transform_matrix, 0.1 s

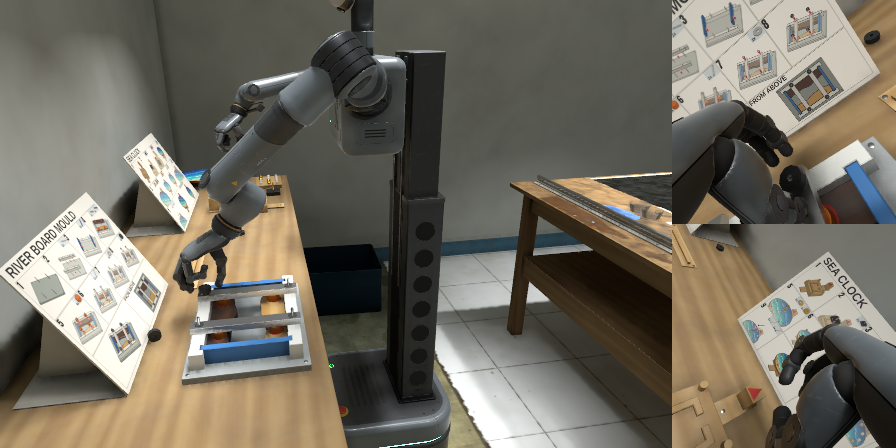R 460 -421 214, 0 1 -100, 83 55 1, 11, tips 17 27 108, 26 65 109, 6 44 75, -13 40 66. L 482 369 90, 1 -1 -100, -100 -6 -1, 44, tips 17 -16 123, 26 -77 125, 6 -77 124, -13 -40 66. Base. Camera 318 1348 590, -13 -92 -36, -99 14 -2
right matrix: -0.552 0.834 0.001 0.460 0.834 0.552 0.009 -0.421 0.007 0.005 -1.000 0.214; gripper: 0.011; thumb: 0.017 0.027 0.108; index: 0.026 0.065 0.109; middle: 0.006 0.044 0.075; ring: -0.013 0.040 0.066
left matrix: 0.059 -0.998 0.008 0.482 -0.998 -0.059 -0.005 0.369 0.006 -0.008 -1.000 0.090; gripper: 0.044; thumb: 0.017 -0.016 0.123; index: 0.026 -0.077 0.125; middle: 0.006 -0.077 0.124; ring: -0.013 -0.040 0.066
base: 0.000 0.000 0.000

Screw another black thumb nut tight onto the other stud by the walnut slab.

right matrix: -0.552 0.834 0.001 0.459 0.834 0.552 0.009 -0.421 0.007 0.006 -1.000 0.214; thumb: 0.017 0.026 0.108; index: 0.026 0.066 0.109; middle: 0.006 0.043 0.075
left matrix: 0.058 -0.998 0.008 0.479 -0.998 -0.058 -0.006 0.349 0.006 -0.007 -1.000 0.120; index: 0.026 -0.078 0.125
